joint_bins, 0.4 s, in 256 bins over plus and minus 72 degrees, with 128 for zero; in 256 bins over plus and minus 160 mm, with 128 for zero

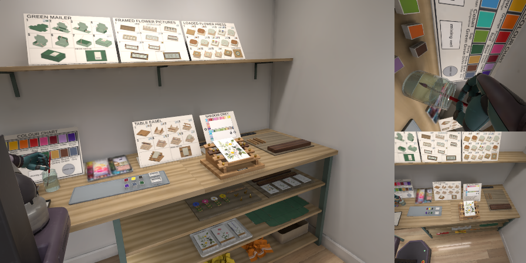R joints -40 56 -24 84 -70 48 58, 655 47 124, 3 -87 -49, 100 3 0, 0, tips 18 36 106, 19 53 108, 6 44 67, -10 41 61, -21 40 55. Torso joints 690. Base. Camera -597 -272 580, 89 -36 -27, -38 -92 -4

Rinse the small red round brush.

133 129 129 125 126 127 127 0 128 128 128 128 128 128 128 128 128 128 128 128 128 128 128 129 128 128 128
